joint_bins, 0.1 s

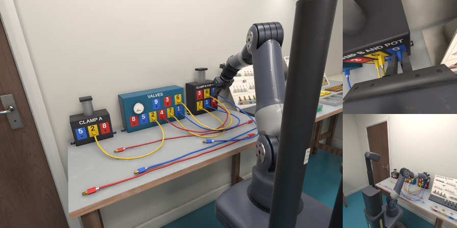R joints 29 33 71 25 45 -42, 626 -235 119, 62 1 -79, 1 -100 0, 15. Torso joints 343. Base. Camera -254 509 398, 85 -42 -33, -47 -88 -7

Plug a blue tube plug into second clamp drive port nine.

128 128 127 128 129 128 0 128 128 128 128
